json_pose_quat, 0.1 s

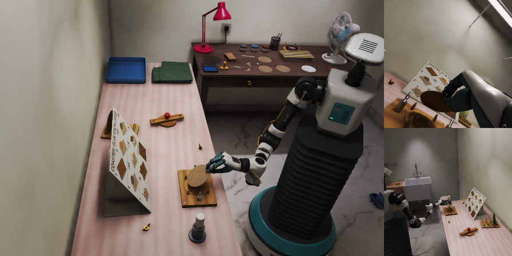R 546 -459 113, 46 -76 -46, 24 -40 89, 0, tips 15 40 124, 23 51 125, 6 52 125, -10 43 56, -22 42 51. Base. Camera 1497 -202 1079, -74 -28 -61, -41 91 8
{"arm": {"position": [0.546, -0.459, 0.113], "rotation": [0.499, 0.824, 0.229, 0.140], "gripper": 0.000, "thumb": [0.015, 0.040, 0.124], "index": [0.023, 0.051, 0.125], "middle": [0.006, 0.052, 0.125], "ring": [-0.010, 0.043, 0.056], "little": [-0.022, 0.042, 0.051]}, "base": [0.000, 0.000, 0.000]}

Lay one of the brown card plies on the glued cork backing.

{"arm": {"position": [0.553, -0.466, 0.102], "rotation": [0.498, 0.825, 0.227, 0.143], "thumb": [0.022, 0.081, 0.099], "index": [0.017, 0.029, 0.113], "middle": [0.004, 0.031, 0.112], "ring": [-0.011, 0.042, 0.056]}}
